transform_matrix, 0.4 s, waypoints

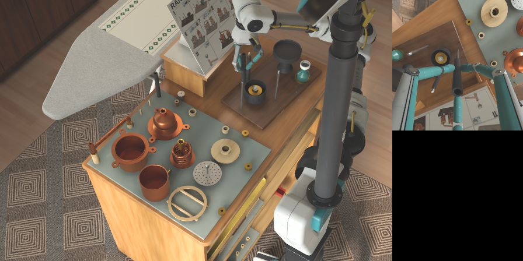R 489 -390 252, 1 -2 -100, 86 51 0, 12, tips 0 -13 199, 11 6 199, -11 6 199. Base. Camera -146 678 1615, 37 -45 -81, -81 -58 -4
matrix: -0.508 0.862 0.013 0.489 0.861 0.508 -0.021 -0.390 -0.024 0.000 -1.000 0.252; gripper: 0.012; thumb: 0.000 -0.013 0.199; index: 0.011 0.006 0.199; middle: -0.011 0.006 0.199
base: 0.000 0.000 0.000

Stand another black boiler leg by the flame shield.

matrix: -0.507 0.861 0.018 0.489 0.861 0.508 -0.025 -0.391 -0.031 0.003 -1.000 0.242; gripper: 0.000; thumb: 0.000 -0.006 0.197; index: 0.000 0.001 0.196; middle: -0.001 0.000 0.195
